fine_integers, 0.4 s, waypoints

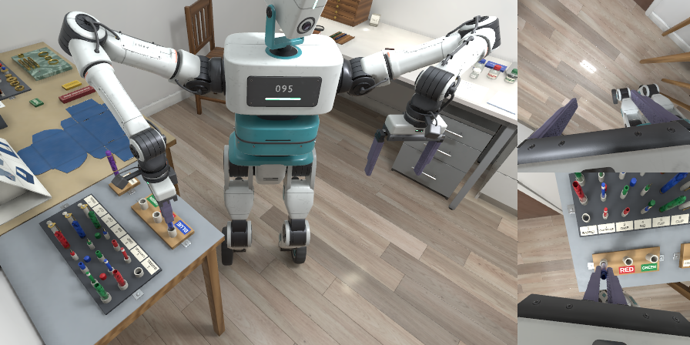R 371 -327 109, 0 0 -100, -87 -50 0, 14. L 327 295 242, 0 0 -100, 0 -100 0, 128. Base. Camera 919 -120 831, -70 6 -71, 4 100 4
37082,-32689,10880,27189,-15724,1,1409,32739,29477,24164,31414,28,12,12800,0,0,0

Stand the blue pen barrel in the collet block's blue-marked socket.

37088,-32685,8098,27189,-15729,3,0,32787,29456,24199,31415,28,11,12800,-22,-7,0
